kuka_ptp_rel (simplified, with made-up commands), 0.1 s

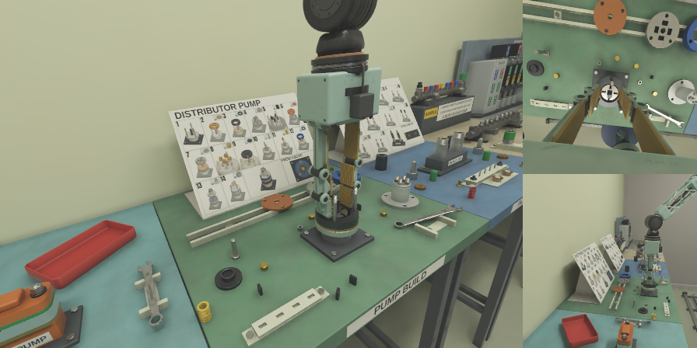R joints 34 29 104 0 47 18, 635 -412 94, 0 -1 -100, -78 -62 0, 50. Torso joints 9. Base. Camera 695 54 344, 17 -91 -37, -99 -15 -9

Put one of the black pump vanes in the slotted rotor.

PTP_REL {A1 0.00, A2 -0.61, A3 -0.81, A4 0.01, A5 1.46, A6 -0.01}
